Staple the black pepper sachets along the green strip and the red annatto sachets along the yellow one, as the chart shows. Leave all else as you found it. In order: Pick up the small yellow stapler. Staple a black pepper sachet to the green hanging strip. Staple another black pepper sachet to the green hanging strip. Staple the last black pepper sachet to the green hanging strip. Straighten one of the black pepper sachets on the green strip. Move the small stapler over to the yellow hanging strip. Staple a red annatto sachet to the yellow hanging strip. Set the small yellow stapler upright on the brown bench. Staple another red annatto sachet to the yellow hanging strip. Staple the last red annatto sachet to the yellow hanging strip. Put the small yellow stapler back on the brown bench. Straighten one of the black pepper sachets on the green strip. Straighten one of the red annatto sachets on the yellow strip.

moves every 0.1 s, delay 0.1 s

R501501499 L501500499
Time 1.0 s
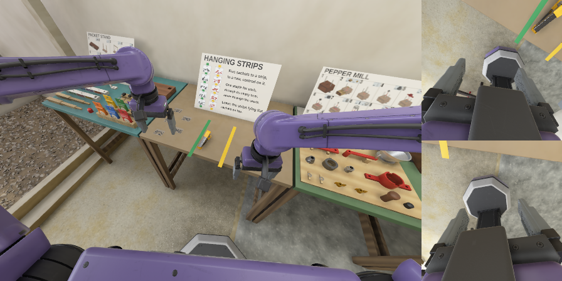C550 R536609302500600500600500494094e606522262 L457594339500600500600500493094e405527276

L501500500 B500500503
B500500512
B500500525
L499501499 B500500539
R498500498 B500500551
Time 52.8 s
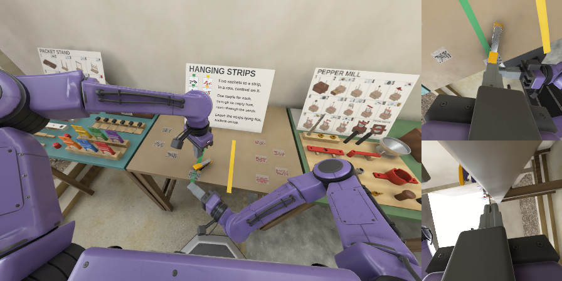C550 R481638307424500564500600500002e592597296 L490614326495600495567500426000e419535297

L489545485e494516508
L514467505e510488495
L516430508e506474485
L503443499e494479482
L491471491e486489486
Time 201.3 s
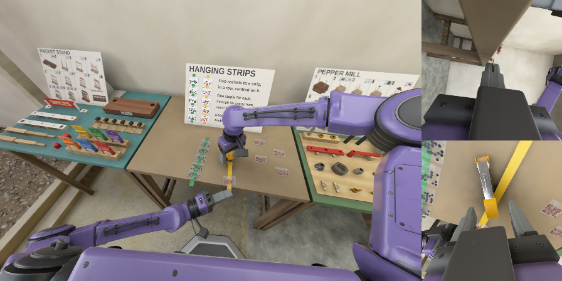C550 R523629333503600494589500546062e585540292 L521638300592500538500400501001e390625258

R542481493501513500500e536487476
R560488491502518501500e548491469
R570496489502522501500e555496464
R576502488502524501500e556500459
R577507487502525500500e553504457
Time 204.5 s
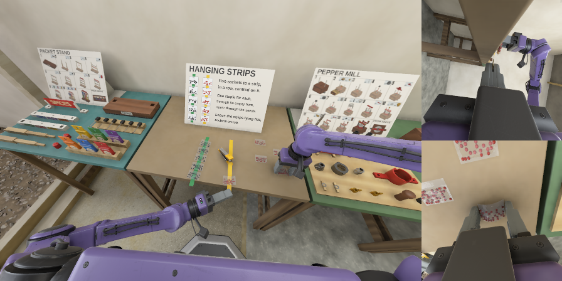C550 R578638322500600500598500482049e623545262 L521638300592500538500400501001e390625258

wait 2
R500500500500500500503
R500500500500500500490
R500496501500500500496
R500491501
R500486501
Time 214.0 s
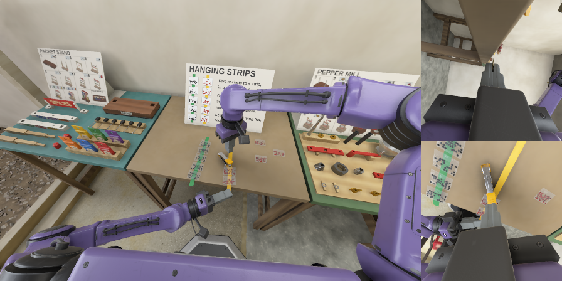C550 R520614333503600494588500547000e584536290 L521638300592500538500400501001e390625258

R518594464e518532512
R507547482500500500500e508516506
R490466510e492490496
R489429514e493475487
R497441500e503477484
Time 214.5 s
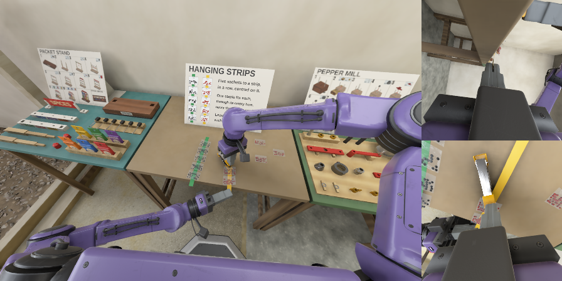C550 R521621330503600494589500547000e586538291 L521638300592500538500400500001e390625258

R505470488
R508488488
hold
hold
hold
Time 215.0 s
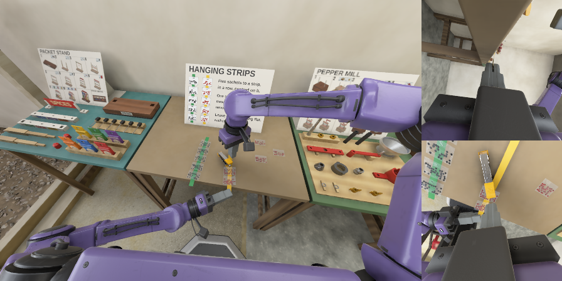C550 R522614327503600494588500547000e589535287 L521638300592500538500400501001e390625258

hold
hold
hold
R499505501500500500540
R499510501500500500540
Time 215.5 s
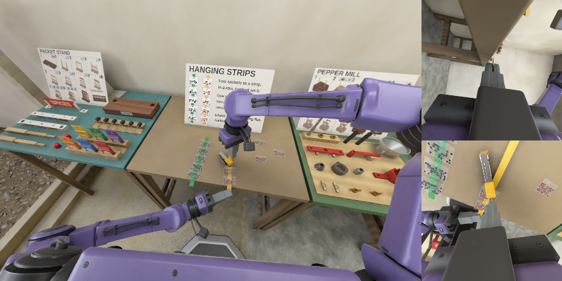C550 R522614327503600494588500547003e589535287 L521638300592500538500400501001e390625258

R499516502500500500540
R499520502500500500512
R499522502
R499523502e498511508
R499524502e498512508
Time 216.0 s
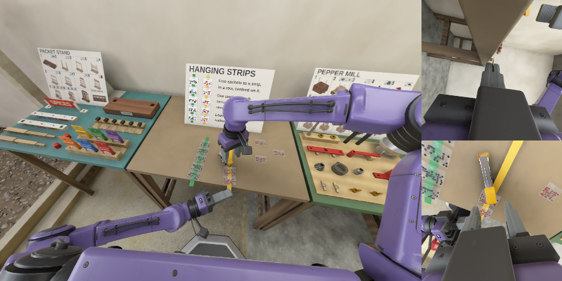C550 R522621327503600494588500547046e587538289 L521638300592500538500400501001e390625258

R499526501e498513509
R500525501e498512508
R500523500e498511507
R500516500
hold
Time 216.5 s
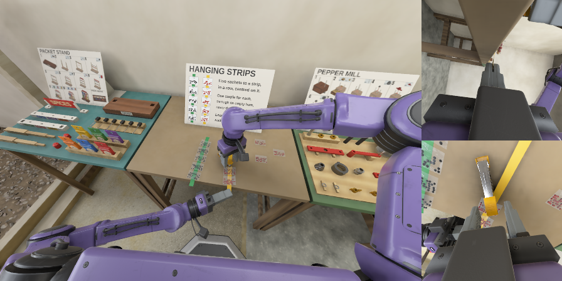C550 R522630328503600494588500547046e587542292 L521638300592500538500400501001e390625258

hold
hold
hold
R500500500500500500460
R500500500500500500460
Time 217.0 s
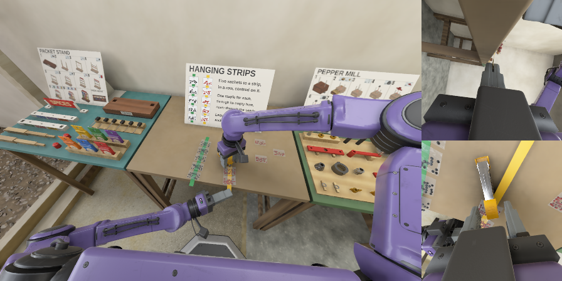C550 R522630328503600494588500547037e587542293 L521638300592500538500400501001e390625258

R500500500500500500463
hold
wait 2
R501499506
R502499511
R502499518
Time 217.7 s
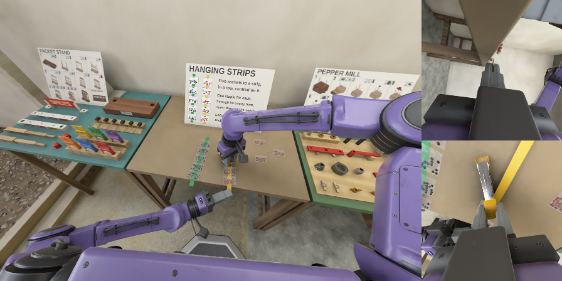C550 R522630329503600494588500547020e586542293 L521638300592500538500400501001e390625258

R503500521
R503500524
R503500525
R503500525e495510507
R503499524
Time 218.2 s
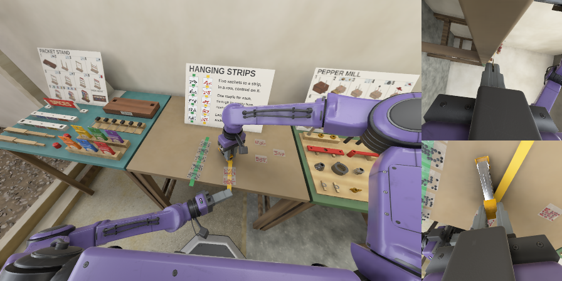C550 R523630338503600493588500547020e584545295 L521638300592500538500400501001e390625258

R502500522
R502500518
R502500512
R501500507
hold
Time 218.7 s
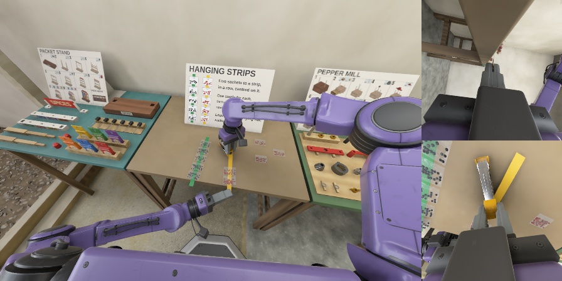C550 R524630344503600494588500547020e583547297 L521638300592500538500400501001e390625258

R500500501
hold
hold
R500500500500500500524
hold
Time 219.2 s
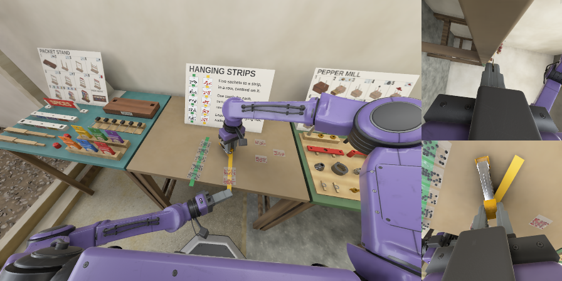C550 R524631344503600494588500547025e582548297 L521638300592500538500400501001e390625258

hold
hold
R500497500500500500518
R500489500
R506482498501504500500
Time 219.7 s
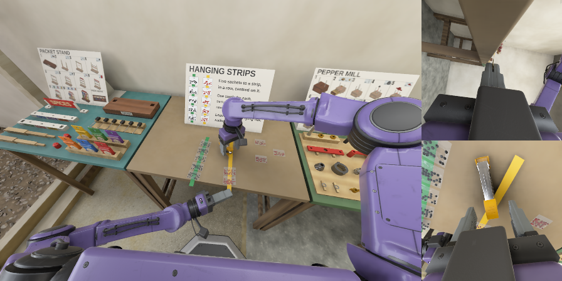C550 R524630344503600494588500547062e582547297 L521638300592500538500400501001e390625258

R522479495502513500500e521485485
R542483491502525501500e536483477
R561492489503535501500e548484470
R571502487504541501500e552487465
R574511486504543501500e551492463
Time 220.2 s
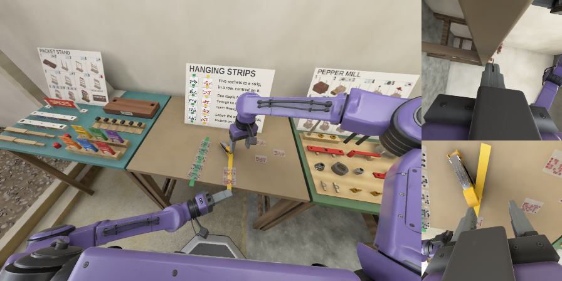C550 R538625342501600497598500518062e595541288 L521638300592500538500400501001e390625258

R568515486504541500500e544496466
R555515488502533500500
R539512491501523500500
R522507495501513500500
hold
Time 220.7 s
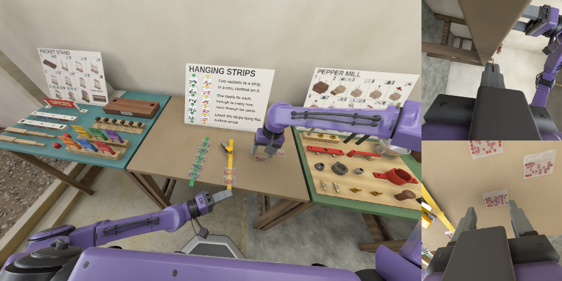C550 R558629338500600500597501477062e607540278 L521638300592500538500400500001e390625258

hold
hold
hold
R501507501499498500497
R501514502499496500500
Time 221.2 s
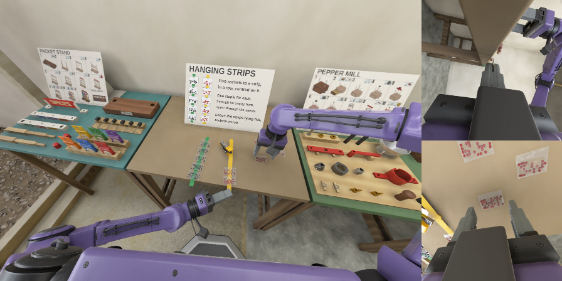C550 R559630338500600501597500476059e608540278 L521638300592500538500400501001e390625258

R501521502499495499500
R501522502500495499500
R501519501
R501515501500498500500
hold
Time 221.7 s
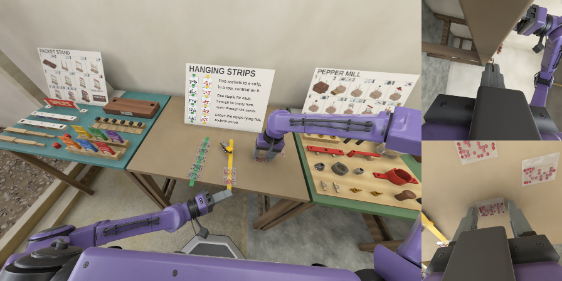C550 R560637338501600500598499481059e607543281 L521638300592500538500400501001e390625258

hold
R500502500
hold
hold
hold
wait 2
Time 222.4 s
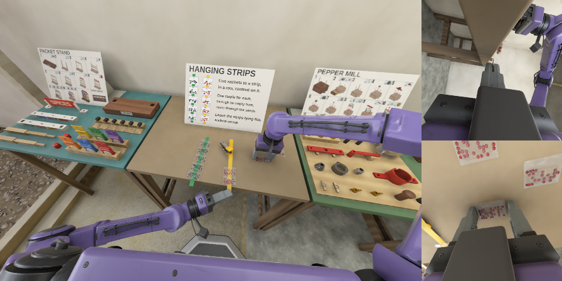C550 R560638338500600500598500481059e607544281 L521638300592500538500400501001e390625258

R499500499
hold
R499500499500499500500
hold
R500500500
hold
hold
R500499500
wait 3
R500500500500500500495
hold
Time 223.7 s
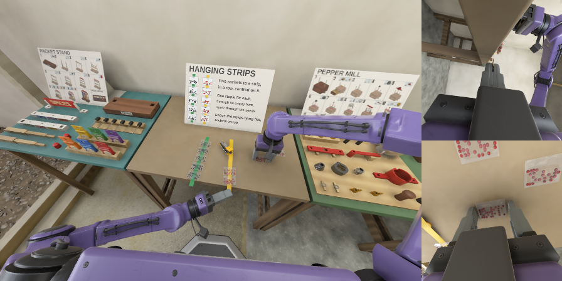C550 R560638338500600500598500482054e607544281 L521638300592500538500400501001e390625258

hold
hold
R500500500500500500493
hold
hold
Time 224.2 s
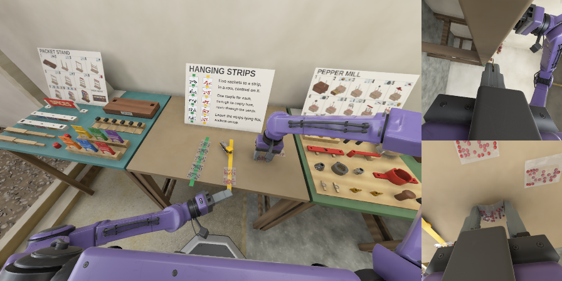C550 R560638338500600500598500482047e607544281 L521638300592500538500400501001e390625258

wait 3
R500499500
R500496500e504502498
R500492500e504500497
R500488500
R500484500
R500487500
hold
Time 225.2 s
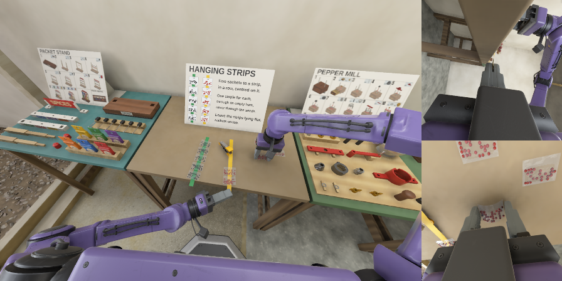C550 R560635338500600500598500482047e608543280 L521638300592500538500400501001e390625258

hold
hold
hold
R492499498
R481498495500499500500
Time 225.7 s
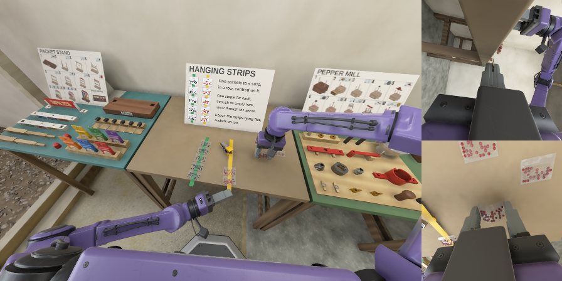C550 R560633338500600500598500482047e608543280 L521638300592500538500400501001e390625258

R462497490501498500500
R446497486501496500500e473491515
R436498485500496500500e466491519
R434499487500496501500e462494521
R438502491e460496521
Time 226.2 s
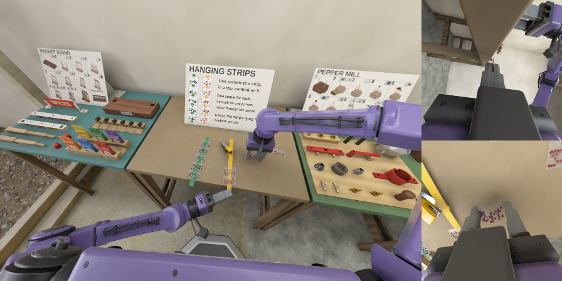C550 R544632334501600500599500485047e598539285 L521638300592500538500400500001e390625258

R445505496e461500520
R456509499e467503518
R467511501e474506515
R480513501
R490513501
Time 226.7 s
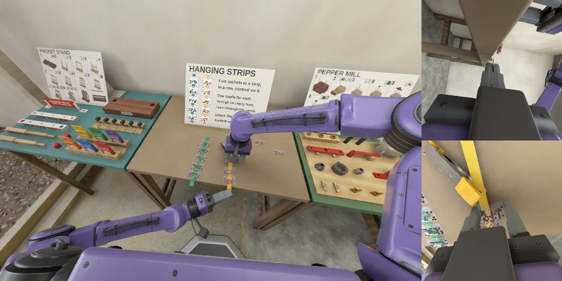C550 R526635333500600500599500487047e586540292 L521638300592500538500400501001e390625258

R496510501
R499506500500500500515
hold
hold
hold
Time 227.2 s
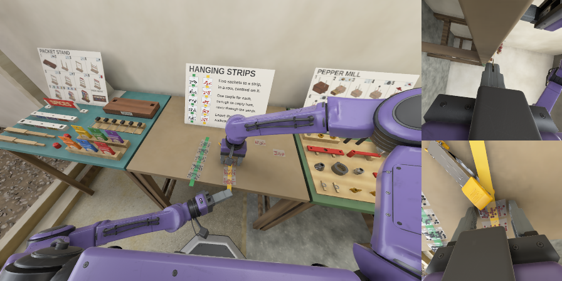C550 R524638333500600500599500487062e584541293 L521638300592500538500400501001e390625258

hold
hold
R500491501
R500483503500498500500
R500480509499487500500
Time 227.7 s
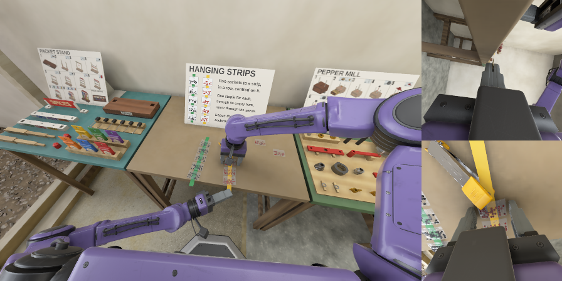C550 R524636333500600500599500487062e584540292 L521638300592500538500400501001e390625258

R500482516497474499500e504511505
R500487523496461499500
R500491528495455499500
R501494525495459499500
R500496520496468499500
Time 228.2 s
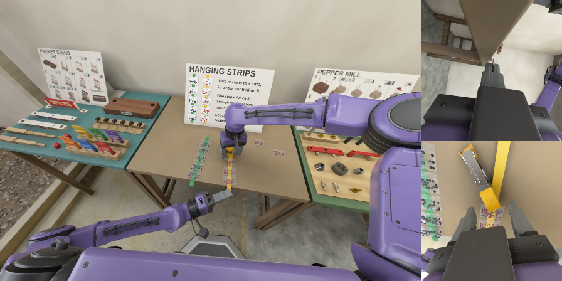C550 R524631341502600496595500530062e584546295 L521638300592500538500400501001e390625257

R500498512498480499500
hold
hold
hold
hold
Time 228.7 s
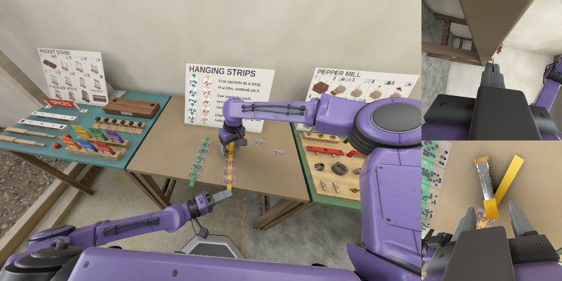C550 R524630344503600494588500547062e583548297 L521638300592500538500400501001e390625258

hold
R500499500500500500460
R501499500500500500460
R501499500500500500460
R500500500500500500478
hold
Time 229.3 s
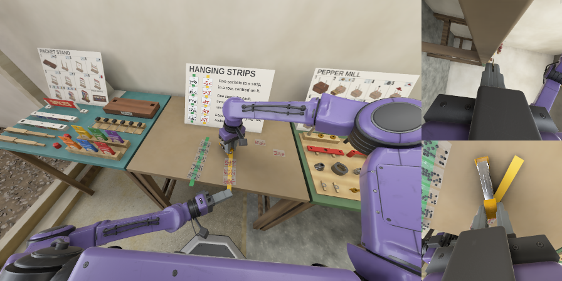C550 R524630344503600494588500547020e583548297 L521638300592500538500400501001e390625258

hold
hold
hold
R500500497e504503500
R500500495e505502499
R500500492
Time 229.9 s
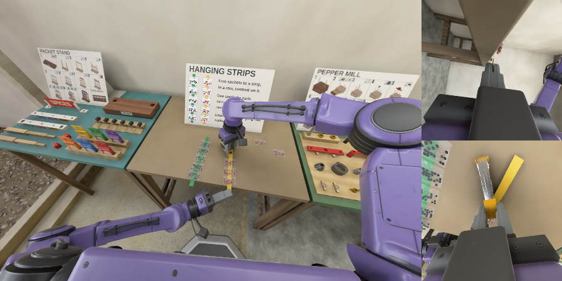C550 R524630344503600494588500547020e583548297 L521638300592500538500400501001e390625258

R500500490
R499500490
R499500490
R499500490
R499501491
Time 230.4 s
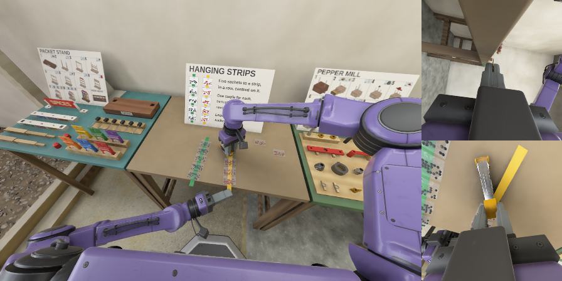C550 R523630340503600494588500547020e585547296 L521638300592500538500400501001e390625258

hold
hold
hold
hold
R500500499499500500512
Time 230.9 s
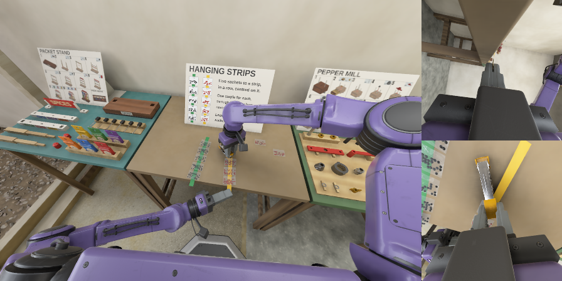C550 R523630339503600495588500547020e585546295 L521638300592500538500400501001e390625258

hold
hold
hold
R500499500
R500492500
R500483502
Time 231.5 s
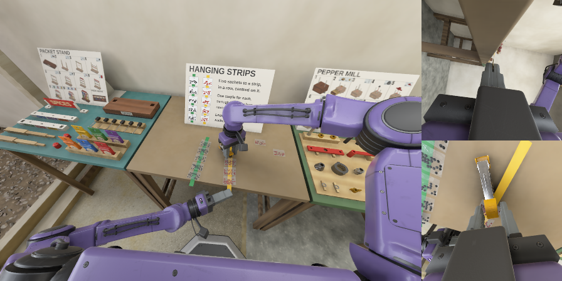C550 R523630339503600494588500547032e585546295 L521638300592500538500400501001e390625258

R498468506
R496457511e495487495
R495457513499500500500
R495464513
R497477509
